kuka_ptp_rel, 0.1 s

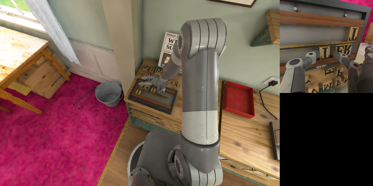R joints -26 44 -7 113 47 30 -124, 521 253 55, 2 30 -95, 5 95 30, 43, tips 0 -34 176, 30 120 161, 0 32 179, -30 120 161. Torso joints 886. Base. Camera 3 178 878, 46 17 -87, 35 -94 0

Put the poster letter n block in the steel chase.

PTP_REL {A1 -0.76, A2 0.18, A3 -0.17, A4 -0.43, A5 -0.01, A6 0.08, A7 0.70}
GRIP(41.7)
SET_index({index_x 0.0, index_y 0.9, index_z -0.9})
